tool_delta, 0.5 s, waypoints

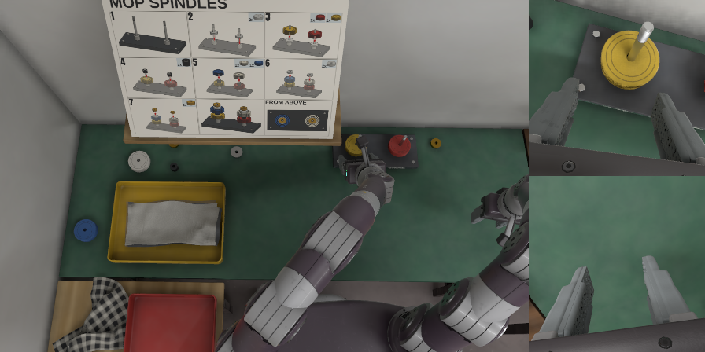R 544 1156 281, 0 100 -1, -98 0 19, 49. L 244 1218 462, -4 79 61, 100 0 7, 71. Base. Camera 1287, 0 95 32, 100 1 0

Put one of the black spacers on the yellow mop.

R500500500 L487440500499500502480 B500500500
